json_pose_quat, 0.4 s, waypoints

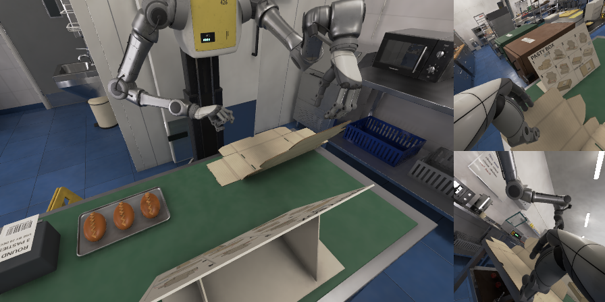R 409 -94 936, 49 50 -72, 51 50 70, 22, tips 15 24 122, 17 77 124, 7 47 80, -11 43 72. L 763 28 1147, -17 -18 -97, -97 21 13, 43, tips 14 -21 134, 25 -81 135, 6 -81 135, -11 -81 131. Base. Camera 1112 -461 1420, -70 36 -62, 47 88 -2
{"right": {"position": [0.409, -0.094, 0.936], "rotation": [0.140, 0.354, 0.856, 0.350], "gripper": 0.022, "thumb": [0.015, 0.024, 0.122], "index": [0.017, 0.077, 0.124], "middle": [0.007, 0.047, 0.080], "ring": [-0.011, 0.043, 0.072]}, "left": {"position": [0.763, 0.028, 1.147], "rotation": [0.124, 0.627, -0.769, 0.019], "gripper": 0.043, "thumb": [0.014, -0.021, 0.134], "index": [0.025, -0.081, 0.135], "middle": [0.006, -0.081, 0.135], "ring": [-0.011, -0.081, 0.131]}, "base": [0.000, 0.000, 0.000]}

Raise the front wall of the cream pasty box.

{"right": {"position": [0.411, -0.088, 0.928], "index": [0.017, 0.078, 0.124], "middle": [0.007, 0.047, 0.079]}, "left": {"position": [0.705, 0.040, 1.145], "rotation": [0.033, 0.546, -0.836, 0.039], "thumb": [0.014, -0.022, 0.134], "index": [0.025, -0.080, 0.135], "middle": [0.006, -0.080, 0.135]}}
